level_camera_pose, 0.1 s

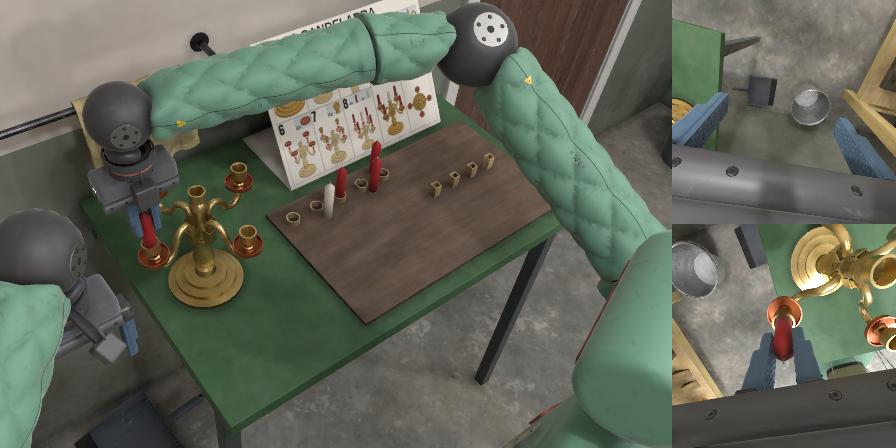R -230 771 690, 2 100 3, 82 -4 57, 18. L -247 722 414, 0 100 0, -79 0 -62, 110. Base. Camera 1019, 5 74 68, 100 -7 0
R442693423502600503582496557018 L438681353500600500421500438110 B500500500

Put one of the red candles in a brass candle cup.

R442693422501600503582497557028
